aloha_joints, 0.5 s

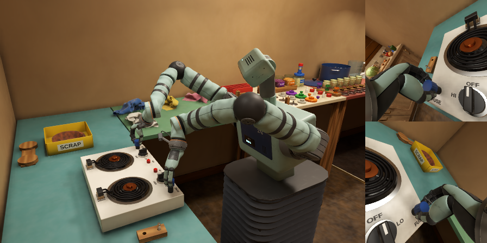R joints 134 74 -127 110 111 -98 154, 531 -339 97, 0 0 -100, 39 -92 0, 20, tips 13 22 105, 20 54 105, 6 54 105. L joints 136 29 -112 93 129 -101 165, 532 32 105, 1 0 -100, -62 -78 0, 20, tips 13 -22 104, 21 -55 105, 5 -55 104. Torso joints 166. Base. Camera 872 780 663, -42 -82 -37, -89 45 1
[2.377, 0.510, -1.958, 1.619, 2.250, -1.764, 2.875, 0.25, 0.013, -0.022, 0.104, 0.021, -0.055, 0.105, 0.005, -0.055, 0.104, 2.347, 1.283, -2.219, 1.928, 1.933, -1.702, 2.686, 0.24, 0.013, 0.022, 0.105, 0.020, 0.054, 0.105, 0.006, 0.054, 0.105, 0.166, 0.000, 0.000, 0.000]

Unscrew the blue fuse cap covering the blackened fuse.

[2.369, 0.507, -1.959, 1.619, 2.244, -1.758, 2.876, 0.06, 0.015, -0.048, 0.095, 0.019, -0.044, 0.101, 0.005, -0.044, 0.100, 2.347, 1.284, -2.218, 1.927, 1.933, -1.702, 2.683, 0.05, 0.016, 0.055, 0.090, 0.017, 0.038, 0.099, 0.005, 0.038, 0.098, 0.166, 0.000, 0.000, 0.000]
